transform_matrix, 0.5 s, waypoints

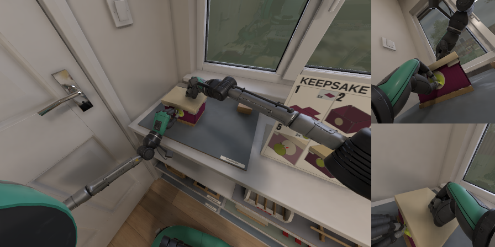R 659 182 131, 12 59 -80, 85 35 39, 0, tips 21 44 80, 18 42 122, 6 44 75, -10 40 66, -22 38 60. L 582 215 66, 90 -26 -34, -36 -1 -93, 0, tips 16 -39 124, 17 -55 124, 7 -44 68, -10 -41 61, -21 -40 55. Base. Camera 176 26 458, 65 24 -72, 28 -96 -6
right matrix: -0.506 0.854 0.123 0.659 0.730 0.348 0.588 0.182 0.459 0.387 -0.799 0.131; gripper: 0.000; thumb: 0.021 0.044 0.080; index: 0.018 0.042 0.122; middle: 0.006 0.044 0.075; ring: -0.010 0.040 0.066; little: -0.022 0.038 0.060
left matrix: -0.239 -0.357 0.903 0.582 -0.965 -0.015 -0.261 0.215 0.107 -0.934 -0.341 0.066; gripper: 0.000; thumb: 0.016 -0.039 0.124; index: 0.017 -0.055 0.124; middle: 0.007 -0.044 0.068; ring: -0.010 -0.041 0.061; little: -0.021 -0.040 0.055
base: 0.000 0.000 0.000

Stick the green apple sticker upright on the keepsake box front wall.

right matrix: -0.502 0.857 0.118 0.660 0.734 0.350 0.582 0.181 0.457 0.379 -0.805 0.124; thumb: 0.022 0.045 0.081; index: 0.019 0.037 0.120; middle: 0.006 0.044 0.074; ring: -0.010 0.040 0.067; little: -0.022 0.039 0.060
left matrix: -0.238 -0.359 0.903 0.581 -0.965 -0.016 -0.261 0.215 0.108 -0.933 -0.343 0.053; thumb: 0.016 -0.036 0.124; index: 0.017 -0.058 0.124; middle: 0.007 -0.044 0.065; ring: -0.010 -0.041 0.058; little: -0.022 -0.041 0.054
